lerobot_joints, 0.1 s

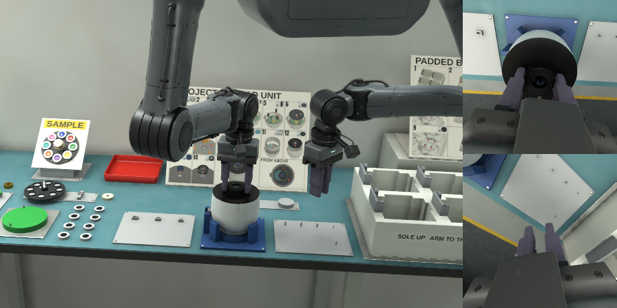R joints -22 26 -39 118 -47 -82 63, 145 -107 157, 0 0 -100, 48 -88 0, 19. L joints -16 14 -37 107 -10 -86 23, 240 71 139, 0 0 -100, -44 -90 0, 46. Torso joints 690. Base. Camera -968 487 780, 87 -29 -40, -30 -95 4
{"right_j1.pos": -21.6, "right_j2.pos": 26.4, "right_j3.pos": -38.6, "right_j4.pos": 117.9, "right_j5.pos": -46.8, "right_j6.pos": -82.4, "right_j7.pos": 63.4, "right_grip.pos": 20, "left_j1.pos": -16.1, "left_j2.pos": 13.7, "left_j3.pos": -37.3, "left_j4.pos": 106.9, "left_j5.pos": -9.9, "left_j6.pos": -85.6, "left_j7.pos": 23.0, "left_grip.pos": 49, "t1.pos": 689.8, "forward.pos": 0.0, "left.pos": 0.0, "turn_left.pos": 0.0}

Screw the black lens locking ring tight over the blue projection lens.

{"right_j1.pos": -21.6, "right_j2.pos": 26.3, "right_j3.pos": -38.5, "right_j4.pos": 117.9, "right_j5.pos": -46.8, "right_j6.pos": -82.4, "right_j7.pos": 63.3, "right_grip.pos": 20, "left_j1.pos": -15.3, "left_j2.pos": 13.1, "left_j3.pos": -34.7, "left_j4.pos": 106.0, "left_j5.pos": -23.3, "left_j6.pos": -85.5, "left_j7.pos": 5.7, "left_grip.pos": 46, "t1.pos": 689.7, "forward.pos": 0.0, "left.pos": 0.0, "turn_left.pos": 0.0}
